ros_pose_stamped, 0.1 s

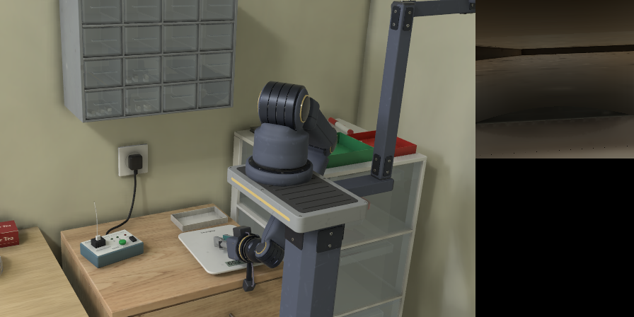R 402 -44 34, 95 0 -31, 0 100 0, 15. Camera -846 653 780, 81 -47 -34, -49 -87 5
pose: {position: {x: 0.4018, y: -0.0443, z: 0.0340}, orientation: {x: 0.001, y: 0.811, z: -0.001, w: 0.585}}
gripper: {position: 0.0151}

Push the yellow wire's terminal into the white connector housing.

pose: {position: {x: 0.4018, y: -0.0443, z: 0.0360}, orientation: {x: 0.001, y: 0.813, z: -0.001, w: 0.582}}
